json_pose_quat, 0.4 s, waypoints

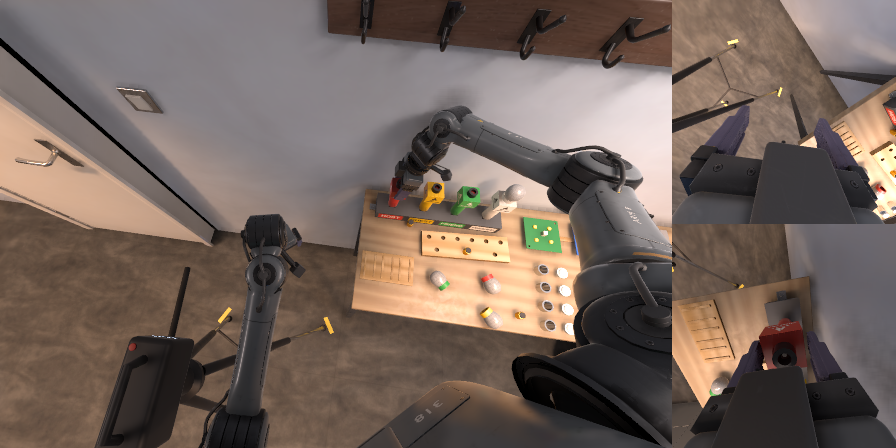R 470 -432 175, 9 12 -99, 78 -62 0, 63. L 462 -11 241, 12 0 -99, 0 -100 0, 94. Base. Camera 207 -30 969, 31 -19 -93, -53 -85 0
{"right": {"position": [0.470, -0.432, 0.175], "rotation": [0.033, -0.899, -0.432, -0.069], "gripper": 0.063}, "left": {"position": [0.462, -0.011, 0.241], "rotation": [0.000, 0.998, -0.001, 0.061], "gripper": 0.094}, "base": [0.000, 0.000, 0.000]}

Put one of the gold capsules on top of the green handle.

{"right": {"position": [0.457, -0.433, 0.222], "rotation": [0.032, -0.904, -0.420, -0.067]}, "left": {"position": [0.462, -0.012, 0.241]}}
